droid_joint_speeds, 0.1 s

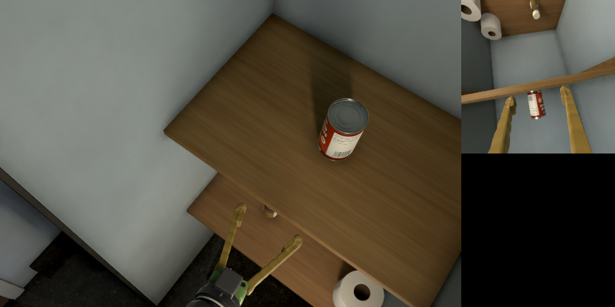R joints -30 -25 106 29 21 -31, 514 327 524, 71 62 -33, -66 75 0, 96. Torso joints 12. Camera 386 121 1317, 12 41 -90, 95 -30 -1

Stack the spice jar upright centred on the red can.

[-0.40, 0.05, 0.41, -1.56, 0.14, 1.67, 0.35, 0.000]
